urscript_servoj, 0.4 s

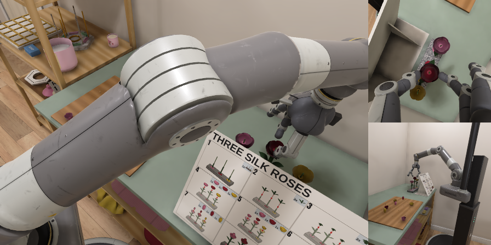R joints 17 46 25 65 -38 97 -75, 701 -2 222, -15 15 -98, 65 76 2, 42, tips 0 -34 176, 30 100 175, 0 32 178, -30 95 176. Torso joints 766. Camera 268 -271 764, 31 60 -74, 91 -42 3
servoj([0.3038, 0.8101, 0.4427, 1.1265, -0.6690, 1.6843, -1.3065])
rq_move(184)
set_thumb([0.000, -0.034, 0.176])
set_index([0.030, 0.100, 0.175])
set_middle([0.000, 0.032, 0.178])
set_ring([-0.030, 0.095, 0.176])
set_torso([0.766])

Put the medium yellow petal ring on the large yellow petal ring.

servoj([0.2323, 0.7569, 0.4492, 1.1152, -0.6725, 1.7502, -1.2600])
rq_move(140)
set_thumb([0.000, -0.047, 0.176])
set_index([0.030, 0.122, 0.160])
set_middle([0.000, 0.045, 0.178])
set_ring([-0.030, 0.118, 0.163])
